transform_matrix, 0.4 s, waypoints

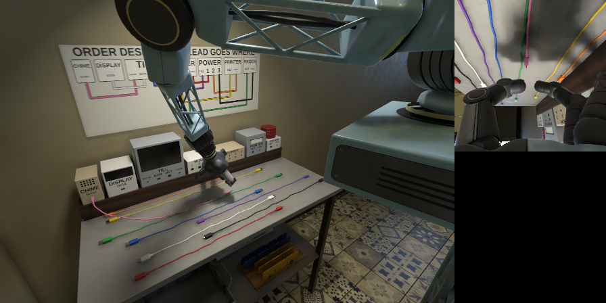R 671 -8 872, 3 -48 -87, 100 -5 7, 15, tips 0 -20 158, 30 125 157, 0 18 160, -30 125 157. Base. Camera 67 530 1366, 68 -62 -40, -68 -73 -2
matrix: 0.076 0.997 0.034 0.671 0.874 -0.050 -0.484 -0.008 -0.480 0.066 -0.875 0.872; gripper: 0.015; thumb: 0.000 -0.020 0.158; index: 0.030 0.125 0.157; middle: 0.000 0.018 0.160; ring: -0.030 0.125 0.157
base: 0.000 0.000 0.000

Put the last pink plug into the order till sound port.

matrix: 0.075 0.997 0.034 0.665 0.874 -0.050 -0.484 -0.002 -0.480 0.066 -0.875 0.806; ring: -0.030 0.125 0.156
